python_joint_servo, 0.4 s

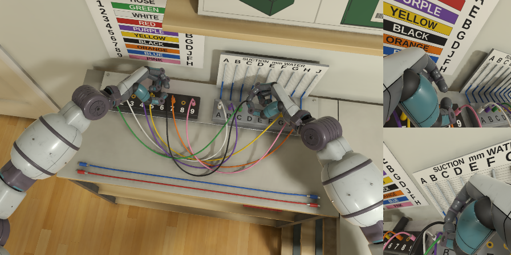R joints 113 46 -77 83 104 -32 43, 939 -107 141, -1 83 -56, 100 2 0, 0, tips 24 48 134, 28 65 136, 9 56 78. L joints 108 49 -70 84 100 -35 43, 934 152 139, 1 -83 -56, -100 -2 0, 3, tips 24 -41 133, 27 -75 135, 9 -55 93. Torso joints 292. Base. Camera 478 -9 1094, 34 6 -94, 16 -99 -1
right.servo_j([1.980, 0.806, -1.349, 1.446, 1.810, -0.558, 0.744])
right.gripper.move(0.000)
right.move_thumb(0.024, 0.048, 0.134)
right.move_index(0.028, 0.065, 0.136)
right.move_middle(0.009, 0.056, 0.078)
left.servo_j([1.892, 0.855, -1.219, 1.465, 1.752, -0.618, 0.749])
left.gripper.move(0.003)
left.move_thumb(0.024, -0.041, 0.133)
left.move_index(0.027, -0.075, 0.135)
left.move_middle(0.009, -0.055, 0.093)
torso.move(0.292)
base.move(0.000, 0.000, 0.000)

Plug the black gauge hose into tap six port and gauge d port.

right.servo_j([1.950, 0.811, -1.337, 1.429, 1.841, -0.554, 0.688])
right.move_thumb(0.026, 0.059, 0.128)
right.move_index(0.030, 0.055, 0.130)
left.servo_j([1.892, 0.855, -1.218, 1.464, 1.753, -0.617, 0.748])
left.gripper.move(0.004)
left.move_index(0.026, -0.076, 0.135)
left.move_middle(0.008, -0.055, 0.093)
